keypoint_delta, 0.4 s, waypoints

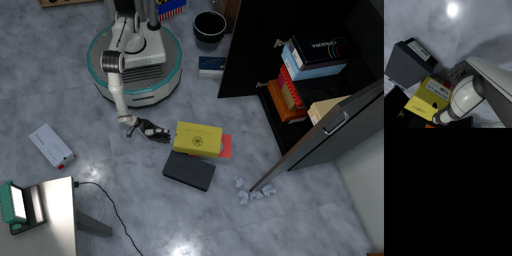R -83 1617 713, 99 0 -16, 0 100 -1, 123, tips 22 -6 177, 30 139 178, 6 139 178, -18 140 172, -39 138 150. Base. Camera 1747, 4 90 43, 100 -5 0

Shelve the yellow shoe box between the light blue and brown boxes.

R601502480500504502500495503i500500500m500499500r500500500l500501500 B500500500
